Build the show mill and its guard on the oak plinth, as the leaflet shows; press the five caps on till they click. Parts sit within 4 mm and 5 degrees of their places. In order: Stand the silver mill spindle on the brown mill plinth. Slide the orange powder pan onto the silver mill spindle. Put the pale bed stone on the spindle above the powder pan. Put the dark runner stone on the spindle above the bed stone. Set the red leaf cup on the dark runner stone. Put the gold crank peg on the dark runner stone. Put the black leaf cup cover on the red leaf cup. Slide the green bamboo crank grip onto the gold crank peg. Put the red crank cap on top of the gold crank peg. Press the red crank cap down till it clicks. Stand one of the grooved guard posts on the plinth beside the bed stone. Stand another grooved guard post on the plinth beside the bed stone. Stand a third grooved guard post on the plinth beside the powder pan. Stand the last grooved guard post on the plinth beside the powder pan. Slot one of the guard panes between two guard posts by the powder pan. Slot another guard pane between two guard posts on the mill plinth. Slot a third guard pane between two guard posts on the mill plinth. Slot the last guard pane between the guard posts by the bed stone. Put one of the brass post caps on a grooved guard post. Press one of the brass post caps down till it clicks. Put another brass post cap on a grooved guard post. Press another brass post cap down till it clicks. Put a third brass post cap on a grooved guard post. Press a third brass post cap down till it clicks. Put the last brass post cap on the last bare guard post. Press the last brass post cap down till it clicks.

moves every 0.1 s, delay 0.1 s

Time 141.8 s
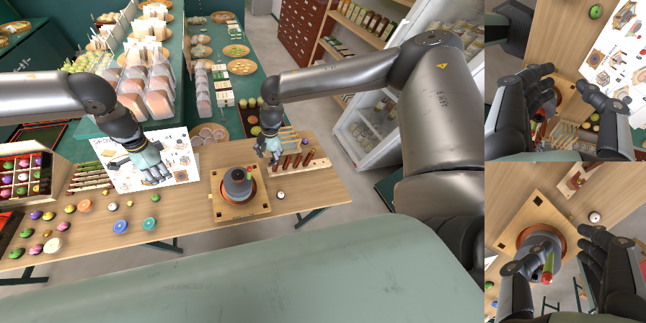C557 R529645356505600497584494447036t500472645i523526647m500526647r477526647e585539334 L428625326500600500448500585031t500525645i523476646m500476646r477477646e377527281

R524518517500533500500 L484499489e491500487
R524518517500533500500 L490499493
R522517516499531500500 L494500496
R520515514499527499500
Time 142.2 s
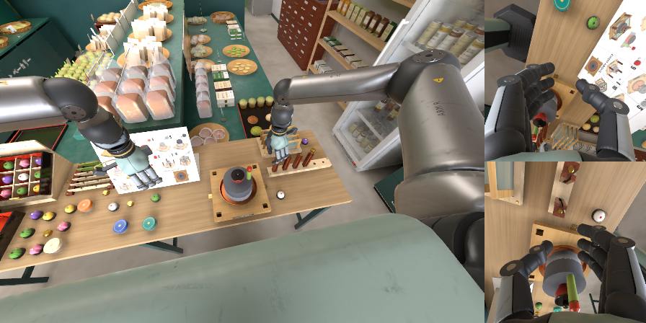C557 R539653364503600493548493413036t500472645i523526647m500526647r477526647e591546333 L421625322500600500448500586031t500525645i523476646m500476646r477477646e372527274

R516511512500522499500
R511507508500515499500
R506504503500509500500
R502501500
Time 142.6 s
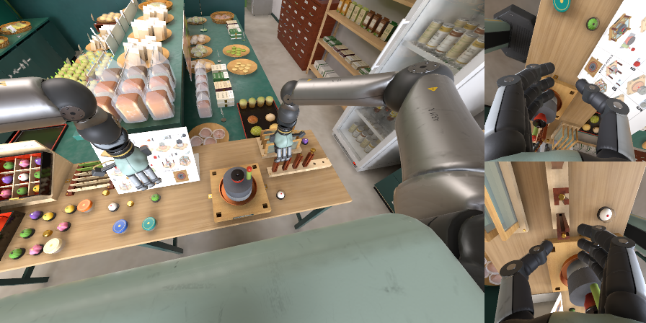C557 R545658369502600491520491403036t500472645i523526647m500526647r477526647e593551332 L421625322500600500448500586031t500525645i523476646m500476646r477477646e371528274

hold
hold
hold
R500507498
R501515498
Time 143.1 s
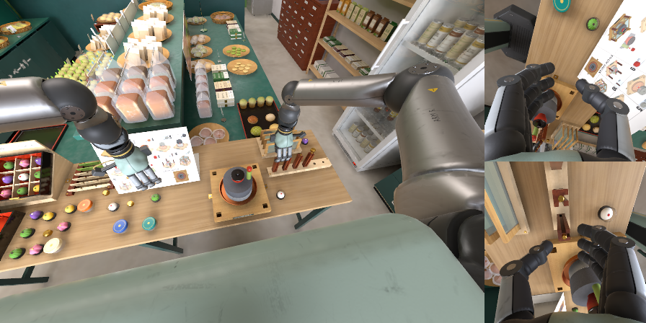C557 R545658369501600491519491402036t500472645i523526647m500526647r477526647e593552332 L421625322500600500448500586031t500525645i523476646m500476646r477477646e371528274

R501518498
R500517499t500502500i500498500m500497500r500498500
R500515499t500506500i500495500m500493500r500495500
R500512499t500509500i500491500m500490500r500491500
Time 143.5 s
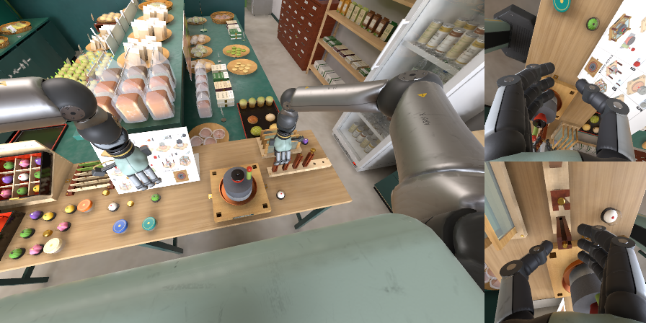C557 R545666369502600491519491402035t500472645i523526647m500526647r477526647e592556332 L421625322500600500448500586031t500525645i523476646m500476646r477477646e371528274

R500506498t500511500i500489500m500494500r500489500
Rt500506500i500495500m500493499r500495500
R500499499t500506500i500495500r500495500
Rt500502499i500500499m500496499r500500499
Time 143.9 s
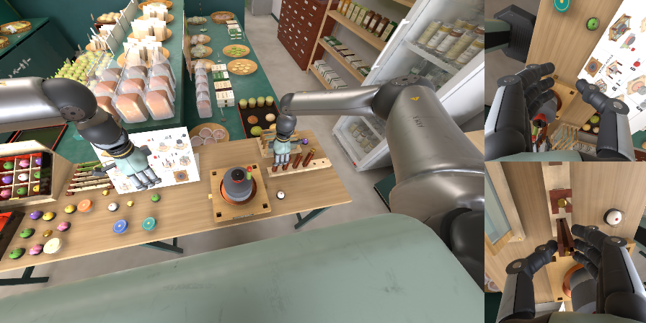C557 R545669369502600491519491402019t500481645i523516647m500518647r477516647e591558333 L421625322500600500448500586031t500525645i523476646m500476646r477477646e371528274

Rt500505497i500498499m500496498r500498499
Rt500506497m500495498
Rt500507497i500498499m500494498r500498499
Rt500506498m500493498
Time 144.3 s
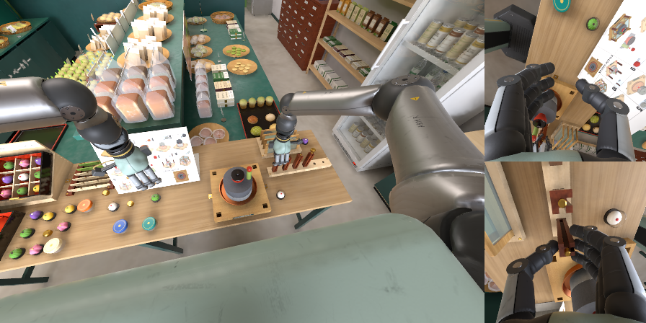C557 R545669369501600491519491402018t500482645i523515646m500518647r477515646e591558333 L421625322500600500448500586031t500525645i523476646m500476646r477477646e371528274

hold
Ri500499500r500499500
hold
R500497499
R500486499
R500474498
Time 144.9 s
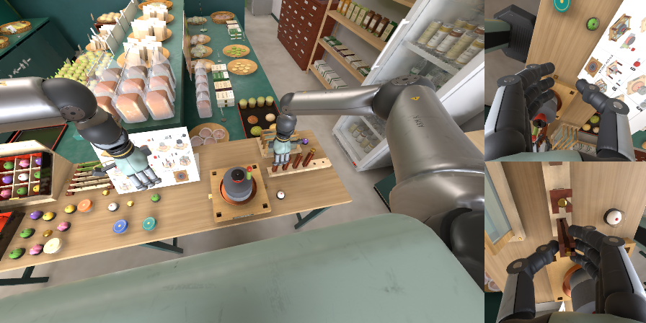C557 R545668369502600491519491402017t500483644i523513645m500518647r477513645e591558333 L421625322500600500448500586031t500525645i523476646m500476646r477477646e371528274

R498466494500498500500e504479500
R495466487500495500500
R488473474501489500500 L500499498
R480481461501482500500
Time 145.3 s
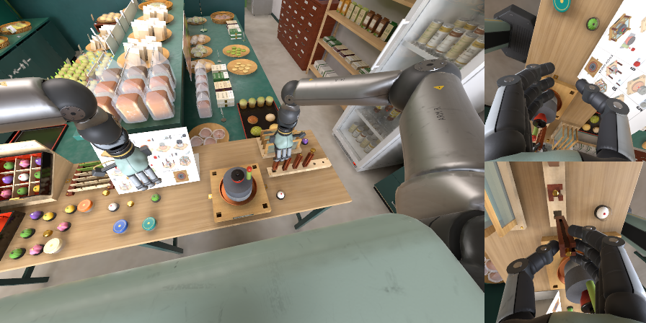C557 R543655365502600492524492403017t500483644i523513645m500518647r477513645e594550331 L421625322500600500448500586031t500525645i523476646m500476646r477477646e371528274

R476487453500478500500
R475492452500478500500
R474494451500477501500
R473494452500477501500
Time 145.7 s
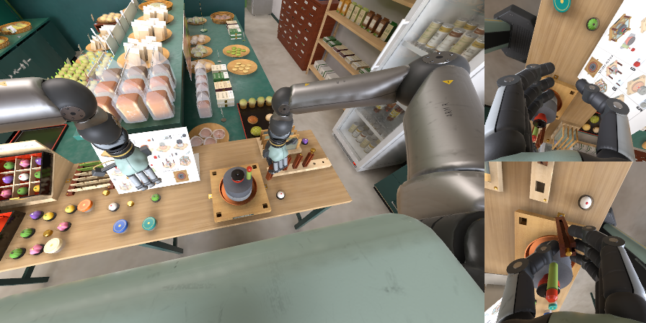C557 R533650345504600494554493416017t500483644i523513645m500518647r477513645e594547332 L421625322500600500448500586031t500525645i523476646m500476646r477477646e371528274

R471494454500477500500e472495510
R468495456500476500500
R462498459500475500500e452492513
R457500464500475500500e442489512
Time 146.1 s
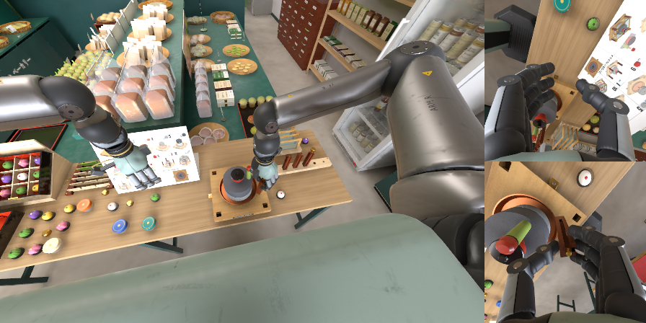C557 R519647326505600497581494441017t500483644i523513645m500518647r477513645e583544335 L421624322500600500448500586031t500525645i523476646m500476646r477477646e371527274

R454503470500475500500e435495507
R452506475500475499500e436502503
R451508480500475499500e440507499
R452509483500476500500e443507494
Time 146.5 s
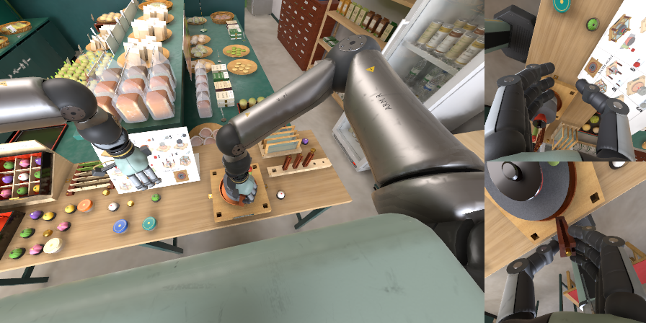C557 R499650314508600499597492476017t500483644i523513645m500518647r477513645e556543339 L421625322500600500448500586031t500525645i523476646m500476646r477477646e372528274

R457510487500479500500
R463510490500481500500
R470510493500484500500
R477510495500487500500
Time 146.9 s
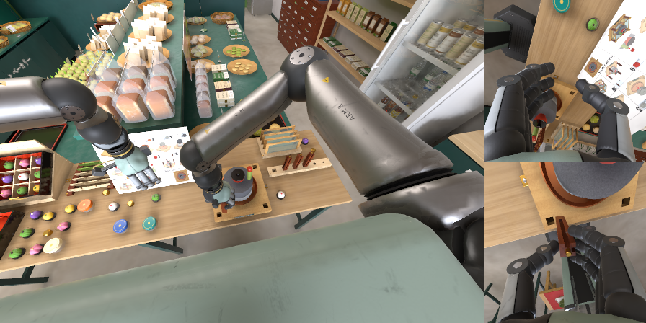C557 R480655309508600502599492507017t500483644i523513645m500518647r477513645e533546335 L421625322500600500448500586031t500525645i523476646m500476646r477477646e372528274

R485508496500491500500
R491505497500494500500
R496502498
hold
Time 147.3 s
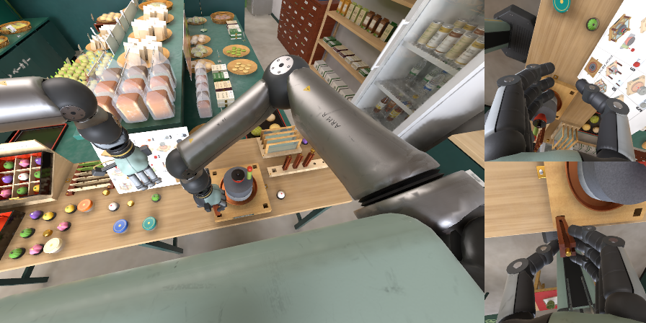C557 R474658308509600502598491520017t500483644i523513645m500518647r477513645e525548332 L421625322500600500448500586031t500525645i523476646m500476646r477477646e372528274

hold
hold
Rt500504499m500491497
hold
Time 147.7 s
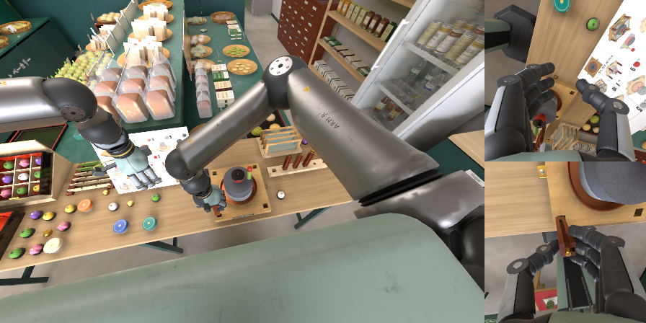C557 R474658308509600502598491519017t500483644i523513645m500518647r477513645e524548332 L421625322500600500448500586031t500525645i523476646m500476646r477477646e372528274

R502499500
hold
hold
hold
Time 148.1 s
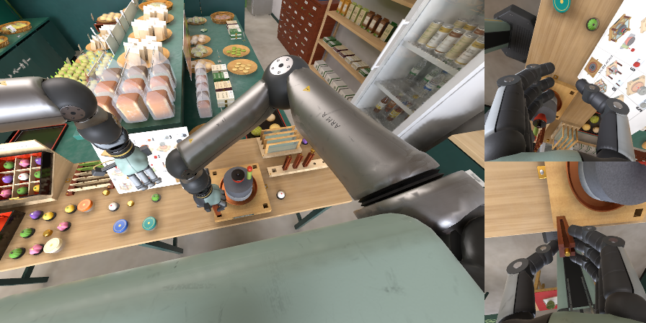C557 R474658308509600502598491519017t500483645i523513645m500517647r477513645e524548332 L421625322500600500448500586031t500525645i523476646m500476646r477477646e372528274

R501501499
R502503498
R503504497
R503504497
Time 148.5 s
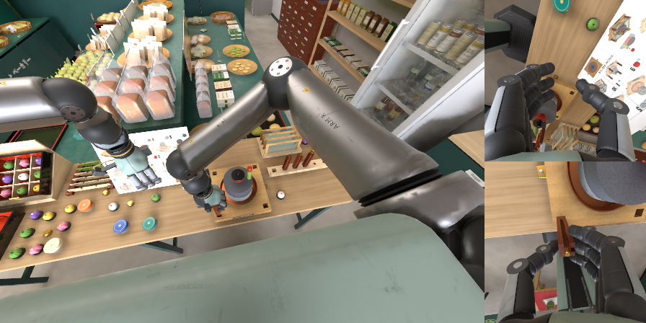C557 R474659308509600502598491519017t500483645i523513645m500517647r477513645e524549332 L421625322500600500448500586031t500525645i523476646m500476646r477477646e372528274

R503504498
R502504499
R502504499
R501503499
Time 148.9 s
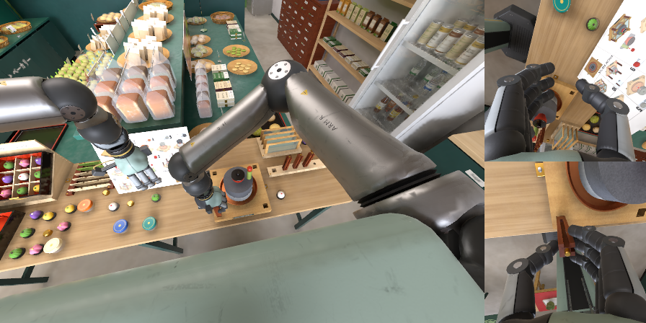C557 R474661307509600502598491519017t500483645i523513645m500517647r477513645e524550332 L421625322500600500448500586031t500525645i523476646m500476646r477477646e372528274

R501503499
R501504499
R501505500
R501505500
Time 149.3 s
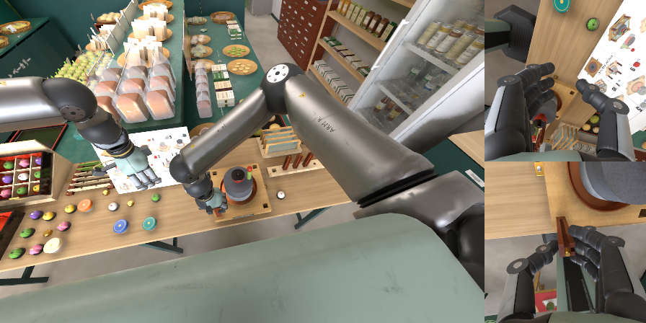C557 R474663307509600502598491519017t500483645i523513645m500517647r477513645e524552332 L421625322500600500448500586031t500525645i523476646m500476646r477477646e372528274

R501505499
R501505499
R501504499
R500504499
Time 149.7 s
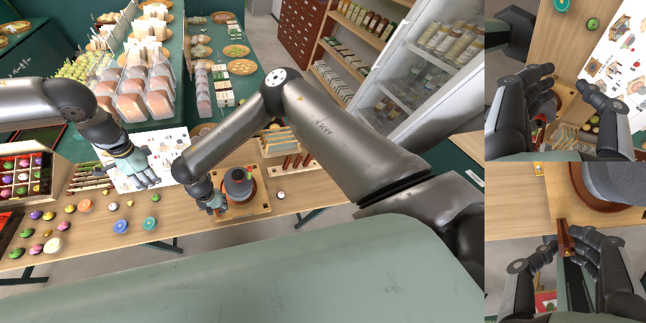C557 R474666307509600502598491519017t500483645i523513645m500517647r477513645e523554332 L421625322500600500448500586031t500525645i523476646m500476646r477477646e372528274

R500505499
R501505499
R501504499
R501502499
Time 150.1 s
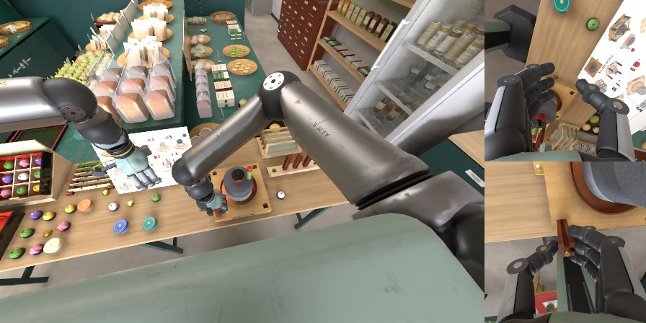C557 R474668307509600502598491519017t500482645i523513645m500517647r477513645e523555331 L421625322500600500448500586031t500525645i523476646m500476646r477477646e372528274

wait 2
R502500500t500504499m500495499
Rt500501500m500498500
R501500499t500499500m500501500
Ri500501500r500501500
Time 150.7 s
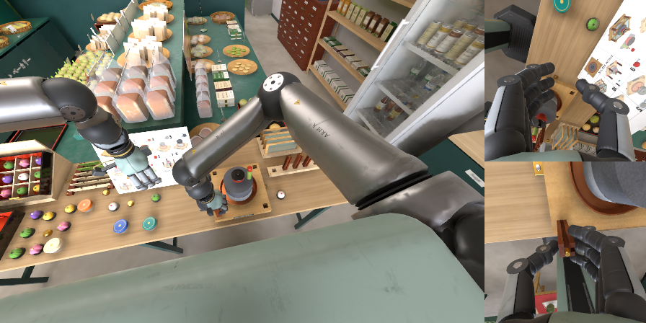C557 R474669307509600502598491519019t500482645i523513645m500519647r477513645e523556331 L421625322500600500448500586031t500525645i523476646m500476646r477477646e372528274

Rt500499500i500502500m500501500r500502500
Rt500498500m500501500
Rt500496500i500504500m500503500r500504500
Rt500494500i500507501m500506500r500507501
Ri500508501m500504500r500507501
Rr500506501
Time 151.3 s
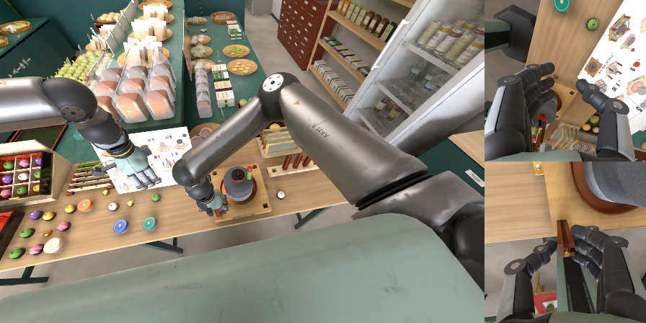C557 R474669307509600502598491519027t500478645i523518646m500522647r477518646e523556331 L421625322500600500448500586031t500525645i523476646m500476646r477477646e372528274

hold
hold
R501496499i500501500
R501485499r500501500
R503474500t500498500i500502500m500501499r500502500
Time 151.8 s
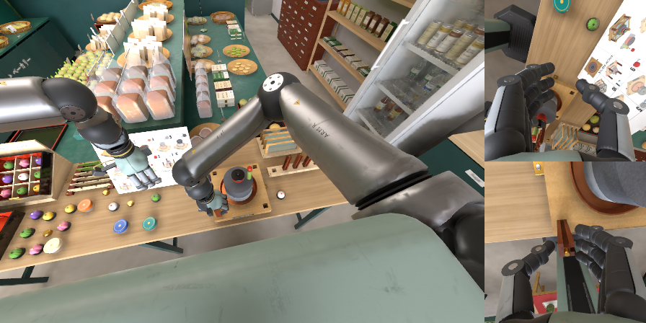C557 R474668307509600502598491519031t500475645i523523646m500524647r477523646e523555331 L421625322500600500448500586031t500525645i523476646m500476646r477477646e372528274

R508468501500502500500t500497500i500503500m500503499r500503500
R514468504500505500500
R528477508500511500500m500502500r500502500
R540486512500516501500
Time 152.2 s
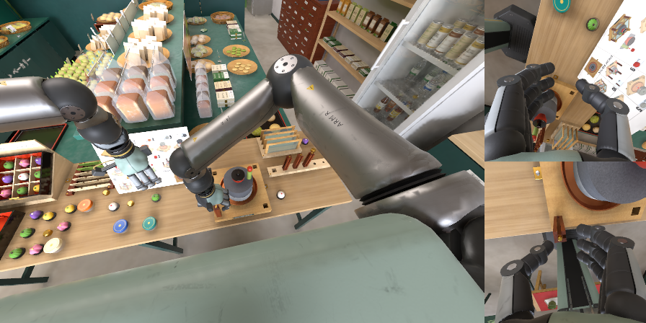C557 R477656308509600502598491516034t500473645i523525646m500525646r477525646e528547334 L421625322500600500448500586031t500525645i523476646m500476646r477477646e372528274

R546494514500518501500
R549498515500518501500e551495509
R550499515500518501500
R549499514500519500500
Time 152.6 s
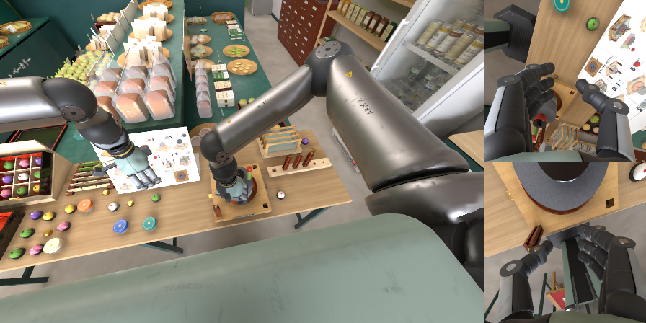C557 R495653314507600500599493490036t500472645i523526646m500526646r477526646e548544338 L421625322500600500448500586031t500525645i523476646m500476646r477477646e372528274

R547499515500519500500
R547499517500519500500
R544499519500519501500
R541500522500519500500
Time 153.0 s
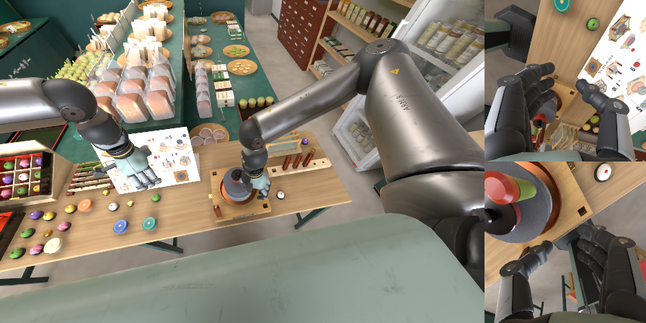C557 R516652322506600498592494462036t500472645i523526646m500526646r477526646e573544338 L421626322500600500448500586031t500525645i523476646m500476646r477477646e372528274

R538502526500519500500
R534502529500519500500e532498488
R531503531499518500500
R528503533500518500500
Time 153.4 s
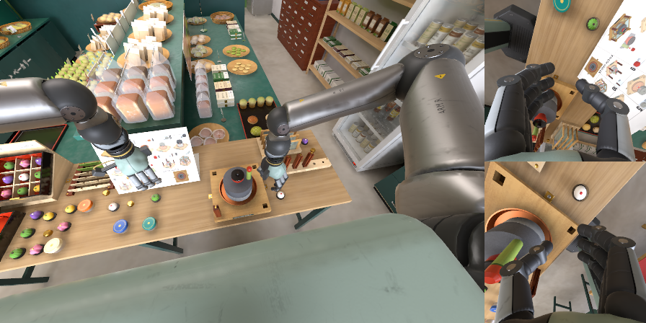C557 R532653333505600496577494437036t500472645i523526646m500526646r477526646e591544332 L421625322500600500448500586031t500525645i523476646m500476646r477477646e371528274

R527504534500519499500
R527504536500520499500
R526504537500519500500
R525504536500518500500
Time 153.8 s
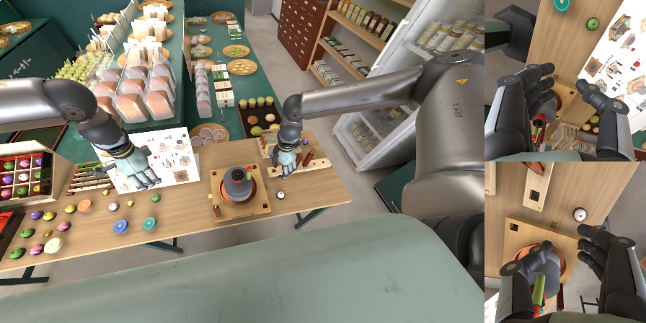C557 R544655349504600494556493418036t500472645i523526646m500526646r477526646e600545329 L421626322500600500448500586031t500525645i523476646m500476646r477477646e371528274

R524504535499518499500
R521503532499516499500
R517503527500514499500
R514503521501511499500
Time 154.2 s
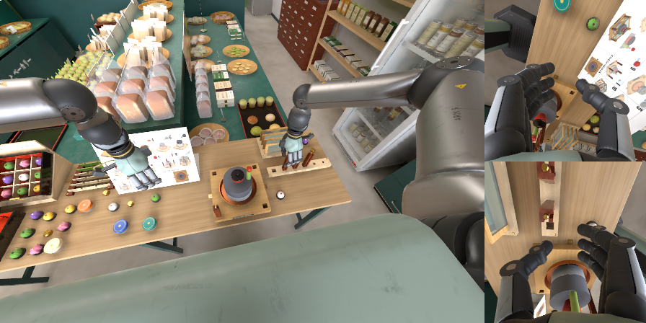C557 R555657364502600491532491406036t500472645i523526646m500526646r477526646e601547328 L421625322500600500448500586031t500525645i523476646m500476646r477477646e371528274

R510502514501508500500
R507501509500505500500
R504500503500502500500
hold
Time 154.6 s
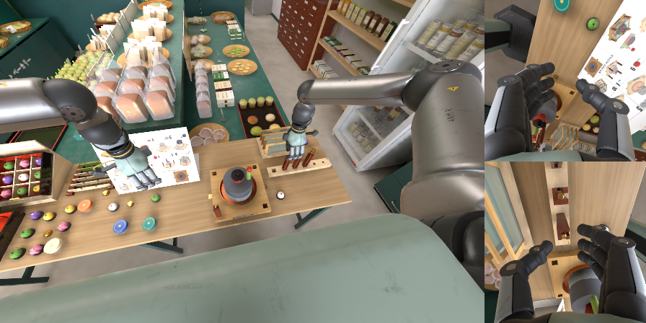C557 R560659372502600491520491402036t500472645i523526646m500526646r477526646e599549329 L421626322500600500448500586031t500525645i523476646m500476646r477477646e371528274

hold
hold
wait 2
R499499498
hold
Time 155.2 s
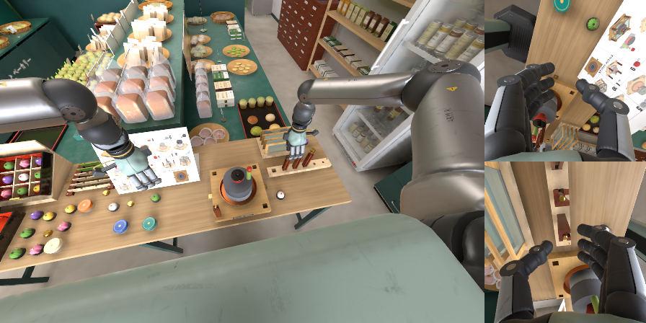C557 R560659372502600491519491402036t500472645i523526646m500526646r477526646e600549329 L421626322500600500448500586031t500525645i523476646m500476646r477477646e371528274

hold
R500500499
R500507498500501500500
R501514497
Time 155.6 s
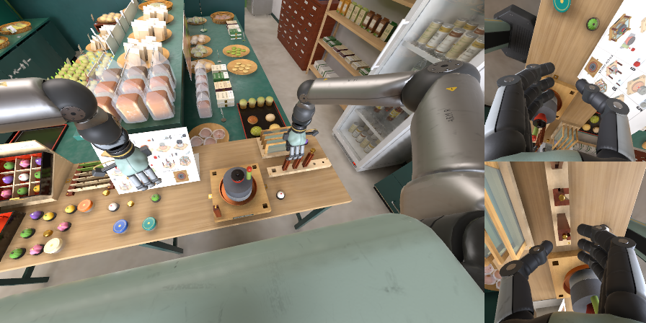C557 R560659372502600491519491402036t500472645i523526646m500526646r477526646e600549329 L421626322500600500448500586031t500525645i523476646m500476646r477477646e371528274

R501517498
R500517498t500502500i500499500m500499500r500499500e492508505
R500515499t500506500i500495500m500495500r500495500
R500512499t500509500i500492500m500492500r500492500
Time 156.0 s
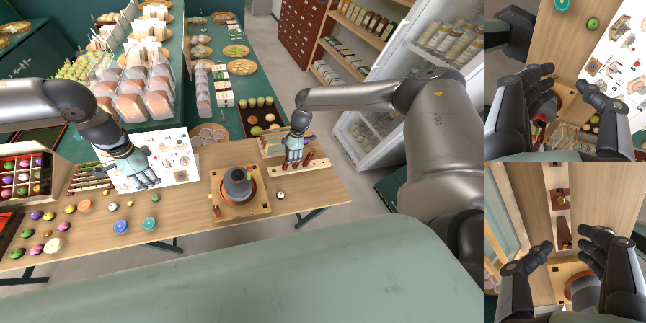C557 R560667372502600491518491402035t500473645i523525646m500526646r477526646e598553330 L421625322500600500448500586031t500525645i523476646m500476646r477477646e371528274

R500507498t500511500i500489500m500489500r500489500
Rt500502499i500499500m500499500r500499500
Rt500506498i500498499m500498499r500497499
Rt500500499i500499500m500501500r500498500
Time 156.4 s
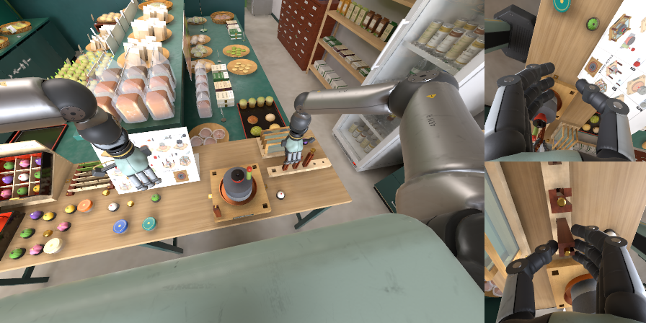C557 R560670371502600491518491402021t500481645i523518646m500519647r477518647e597555330 L421625322500600500448500586031t500525645i523476646m500476646r477477646e371528274

Rt500499500i500496500r500496500
Rr500496501
Rt500499500i500501500r500501500
Rt500504499i500500499m500498499r500499499
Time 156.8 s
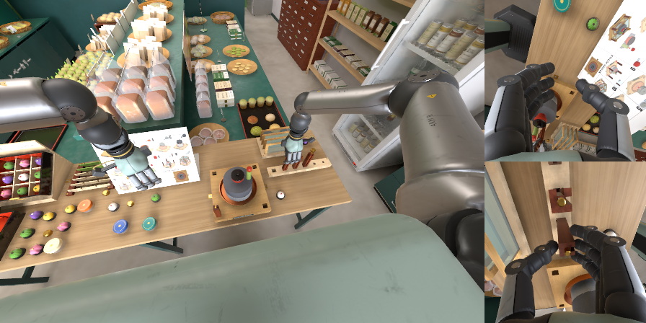C557 R560669371502600491518491402021t500480644i523515646m500519647r477515647e597554330 L421625322500600500448500586031t500525645i523476646m500476646r477477646e371528274

Rt500500501i500499501m500498500r500499500
Rt500503500i500497500m500495500r500498500
Rt500499500i500501500m500499500r500501500
Rt500502499i500501499r500500499
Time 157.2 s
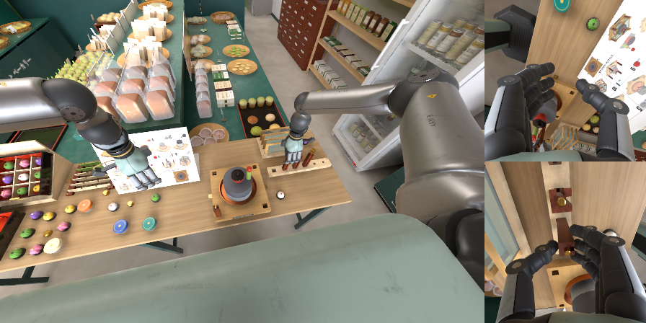C557 R560669372502600491518491402019t500481645i523515647m500518647r477514646e597554330 L421625322500600500448500586031t500525645i523476646m500476646r477477646e371528274

hold
Rt500504499i500499500m500498499r500498500
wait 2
Rm500497499
hold
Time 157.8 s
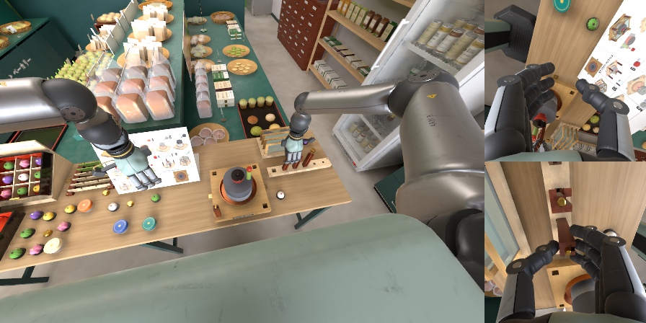C557 R560669371502600491518491402018t500483644i523514646m500519647r477513646e597554330 L421625322500600500448500586031t500525645i523476646m500476646r477477646e371528274

Rt500501500
Rm500499500
Rt500499500m500501500r500501500
Ri500501500
Rt500499500i500502500m500501500r500502500
Rt500498500m500502500r500502500
Rt500497500i500504500m500503500r500503500
Ri500504500m500502500r500504500
Ri500504500m500501500r500506500
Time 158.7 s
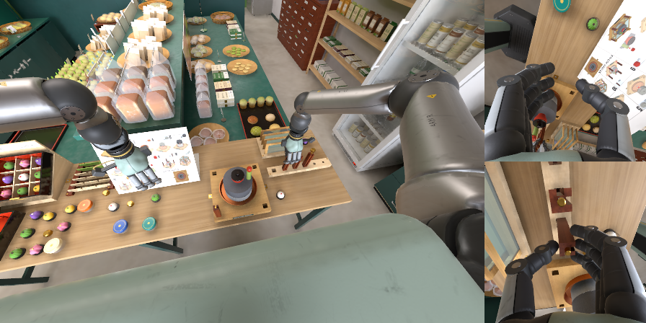C557 R560669371502600491518491402023t500480644i523516646m500521647r477515646e597554330 L421625322500600500448500586031t500525645i523476646m500476646r477477646e371528274

Rt500498501m500499500
Rt500501501i500499501m500498500r500499501
Rt500504501i500496501m500494500r500496501
Rt500505500
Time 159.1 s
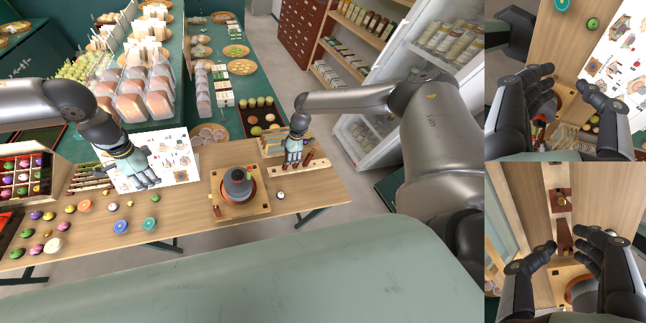C557 R560669371502600491518491402025t500478645i523520646m500521647r477520646e597554330 L421625322500600500448500586031t500525645i523476646m500476646r477477646e371528274

Rt500506500i500495500m500494500r500495500
Rt500502499i500499499m500499499r500499499
Rt500505498i500498499m500497499r500498499
Rt500506497i500498499m500496498r500498499
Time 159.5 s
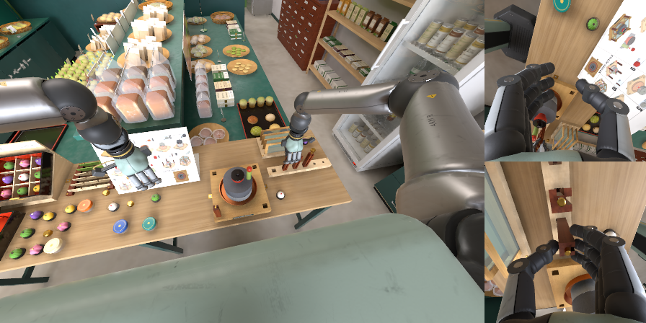C557 R560669371502600491518491402018t500482646i523515647m500518647r477515647e597554330 L421625322500600500448500586031t500525645i523476646m500476646r477477646e371528274

hold
Rt500506498i500498499m500494498r500497499
hold
Rt500505499
R500497499m500493498
